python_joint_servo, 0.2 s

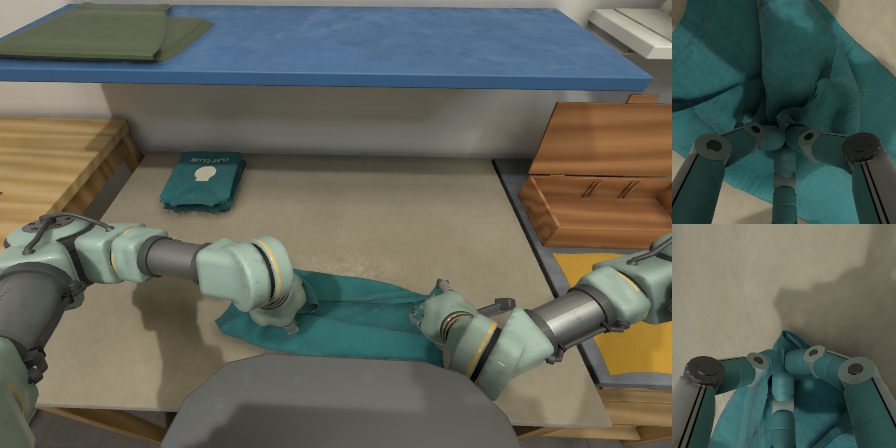R joints 72 39 -119 144 51 -119 -17, 397 -168 30, 66 0 -75, -74 14 -65, 3, tips 0 -11 144, 8 4 143, -8 4 143. L joints 64 33 -88 136 94 -124 -67, 369 112 37, 26 0 -97, 83 -50 22, 2, tips 0 10 144, 8 -4 143, -8 -4 143. Torso joints 361. Base. Head 3 49. Camera 104 4 593, 66 3 -75, 5 -100 0
right.servo_j([1.258, 0.677, -2.085, 2.511, 0.890, -2.085, -0.302])
right.gripper.move(0.003)
right.move_thumb(0.000, -0.011, 0.144)
right.move_index(0.008, 0.004, 0.143)
right.move_middle(-0.008, 0.004, 0.143)
left.servo_j([1.120, 0.571, -1.540, 2.376, 1.645, -2.171, -1.176])
left.gripper.move(0.002)
left.move_thumb(0.000, 0.010, 0.144)
left.move_index(0.008, -0.004, 0.143)
left.move_middle(-0.008, -0.004, 0.143)
torso.move(0.361)
base.move(0.000, 0.000, 0.000)
head.move(0.050, 0.849)

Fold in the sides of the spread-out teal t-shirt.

right.servo_j([1.299, 0.682, -2.068, 2.508, 0.959, -2.017, -0.347])
right.gripper.move(0.038)
right.move_thumb(0.000, -0.029, 0.147)
right.move_index(0.024, 0.015, 0.147)
right.move_middle(-0.025, 0.015, 0.147)
left.servo_j([1.123, 0.570, -1.542, 2.379, 1.649, -2.173, -1.170])
left.gripper.move(0.038)
left.move_thumb(0.000, 0.028, 0.147)
left.move_index(0.025, -0.015, 0.147)
left.move_middle(-0.025, -0.015, 0.147)
